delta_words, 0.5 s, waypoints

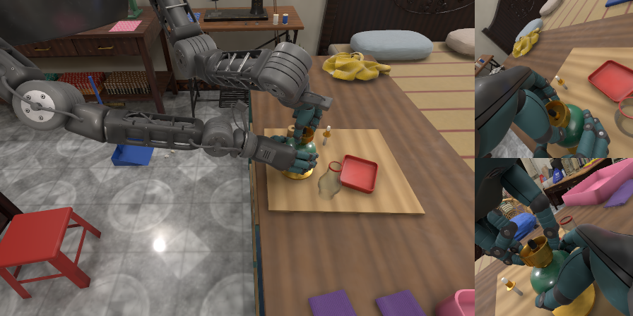R 151 458 495, 68 46 57, 65 0 -76, 73, tips 17 3 124, 21 91 125, 4 91 126, -12 84 122. L 155 405 492, 1 100 -2, -60 -1 -80, 41, tips 14 -18 124, 24 -74 126, 6 -74 125, -10 -43 56. Base. Camera 541, -2 70 71, 100 2 0

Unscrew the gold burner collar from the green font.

R left 1 tipaway 0 close 15t501514500i500489501m501493499r500500500 L left 4 near 3 tipaway 1 ccw 10 close 15t505485498i499507499m500508498r500500500 B500500500
